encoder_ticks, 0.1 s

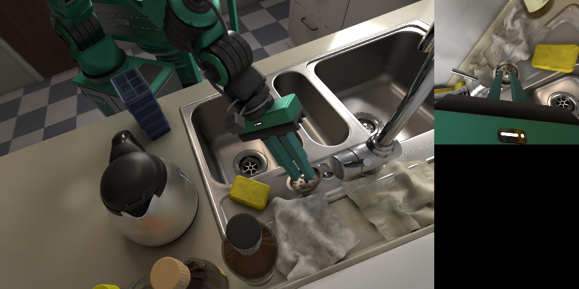R joints -74 41 3 87 5 14 73, 474 758 859, 18 60 -78, 7 -80 -60, 22. Camera 711 769 1321, -43 -37 -82, -44 88 -17
1201,2510,2085,3034,2104,2205,2874,22

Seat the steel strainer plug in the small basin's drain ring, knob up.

1201,2520,2085,3026,2105,2201,2874,22
